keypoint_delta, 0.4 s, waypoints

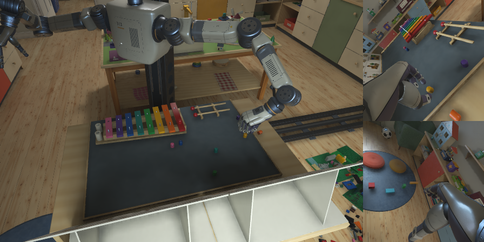R -736 468 935, 0 100 0, -48 0 -88, 96, tips 15 -12 123, 21 106 124, 4 106 125, -13 107 122, -28 104 102. L 274 675 699, -4 100 0, 100 4 -2, 13, tips 15 -27 124, 15 -67 125, 6 -43 74, -10 -40 66, -21 -39 59. Base. Camera 720, 0 66 75, 100 0 0

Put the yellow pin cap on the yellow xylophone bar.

R500500500 L499514499504499500495499500t500500500i500500500m500500500r500500500l500500500 B500500500
